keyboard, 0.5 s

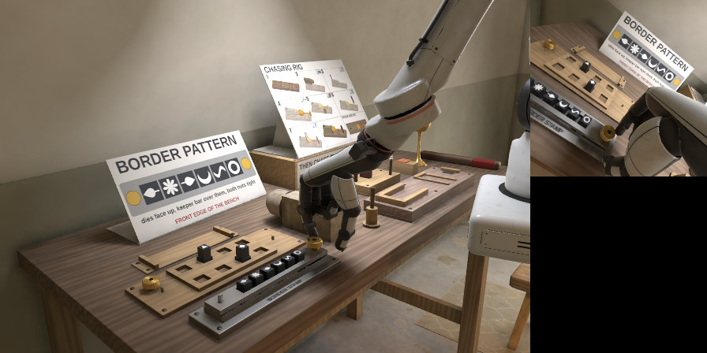R 109 355 777, 0 100 0, -72 0 69, 23, tips 22 36 177, 21 99 179, 9 61 105, -14 57 93, -30 55 85. Base. Camera 413, -1 29 96, 100 3 0

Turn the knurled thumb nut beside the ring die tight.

> a52 s6 x1
